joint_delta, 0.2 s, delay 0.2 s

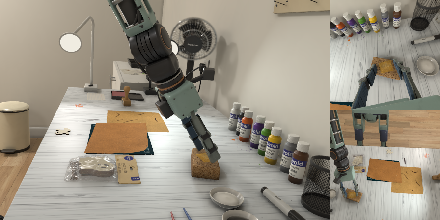R joints 20 53 14 96 103 1 55, 699 -58 57, 56 9 -83, 15 -99 0, 58. Torso joints 347. Camera 442 -683 322, 22 94 -26, 97 -20 10

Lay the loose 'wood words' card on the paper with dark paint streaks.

R561499584505491447469500
